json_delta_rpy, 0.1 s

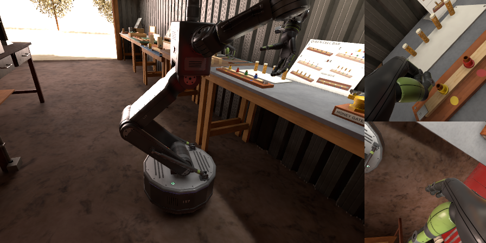R 288 -306 1011, -87 -17 -47, 50 -30 -81, 96, tips 15 -12 123, 21 106 124, 4 106 125, -13 107 122, -28 104 102. L 402 321 906, 12 -1 -99, -99 6 -12, 0, tips 35 -65 103, 21 -42 63, 5 -40 64, -10 -37 59, -22 -37 55. Base. Camera -233 -1052 1132, 19 87 -45, 98 -19 5

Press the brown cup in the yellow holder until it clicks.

{"left": {"position": {"x": -0.2, "y": 1.0, "z": -8.0}}}
